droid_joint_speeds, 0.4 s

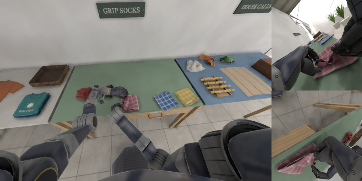R joints -81 20 41 82 -33 -65 -73, 453 55 840, 71 -46 -53, 6 79 -61, 0, tips 12 43 124, 22 51 126, 1 50 127, -13 47 122, -28 49 109. L joints 3 46 2 23 69 -85 -111, 559 33 832, 1 -54 -84, -2 84 -54, 25, tips 15 -28 124, 21 -68 125, 4 -67 125, -13 -67 122, -28 -69 109. Torso joints 637. Base. Camera 108 -8 1492, 61 -7 -79, -12 -99 0

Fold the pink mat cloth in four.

[0.00, 0.00, 0.00, 0.00, 0.00, 0.00, 0.00, 1.00, 0.000, 0.000, 0.000, 0.000, 0.000, 0.000, 0.000, 0.000, 0.000, 0.000, 0.000, 0.000, 0.000, 0.000, 0.000, 0.00, 0.00, 0.00, 0.01, 0.00, 0.00, 0.00, 0.86, 0.000, -0.010, 0.001, 0.000, 0.016, 0.000, 0.000, 0.018, 0.000, 0.000, 0.018, 0.000, 0.002, 0.018, 0.000, 0.000, 0.000, 0.000, 0.000]
